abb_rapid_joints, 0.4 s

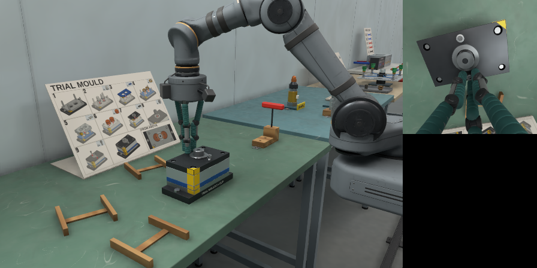R joints -68 48 31 79 -23 82 -34, 504 284 105, 0 0 -100, -51 86 0, 12. Torso joints 696. Base. Camera -65 922 411, 60 -74 -30, -77 -63 -1
MoveAbsJ [-68.2,48.5,31.4,79.4,-23.5,81.9,-34.2], vmax, fine, tool0;
g_MoveTo 11.7;
Set_torso [696.4];
Set_base [0.0,0.0,0.0];

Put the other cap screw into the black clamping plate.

MoveAbsJ [-68.4,48.5,31.6,79.5,-23.8,81.6,-33.7], vmax, fine, tool0;
g_MoveTo 26.7;
